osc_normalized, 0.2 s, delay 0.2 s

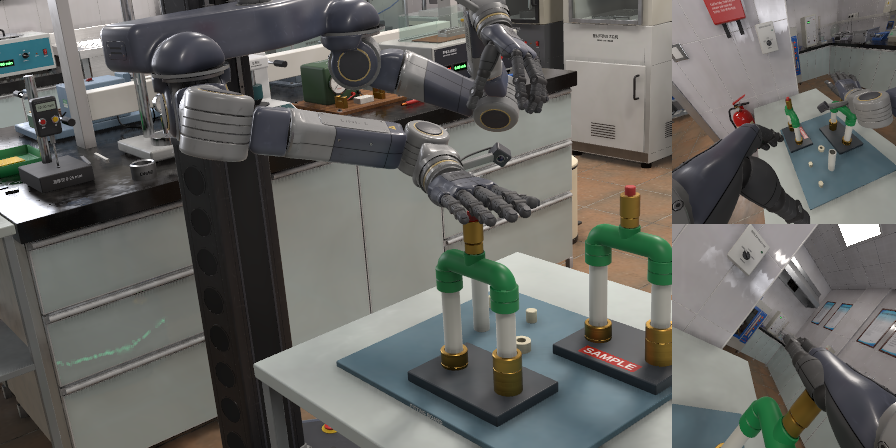R 671 -250 216, 50 -36 -79, 64 -46 62, 30, tips 56 104 74, 26 143 97, 4 154 102, -18 144 99, -40 123 85. L 473 98 326, -1 -43 -90, -97 21 -9, 96, tips 15 12 123, 21 -106 124, 4 -106 125, -13 -107 122, -28 -104 102. Base. Camera 1196 -1114 629, -64 70 -33, 76 65 -10

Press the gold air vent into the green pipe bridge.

[0.005, 0.003, -0.067, 0.000, 0.000, 0.000, 0.37, 0.000, 0.000, 0.000, 0.000, 0.000, 0.000, 0.000, 0.000, 0.000, 0.000, 0.000, 0.000, 0.000, 0.000, 0.000, -0.006, 0.004, 0.003, 0.000, 0.000, 0.000, -1.00, 0.000, 0.000, 0.000, 0.000, 0.000, 0.000, 0.000, 0.000, 0.000, 0.000, 0.000, 0.000, 0.000, 0.000, 0.000, 0.000, 0.000, 0.000]
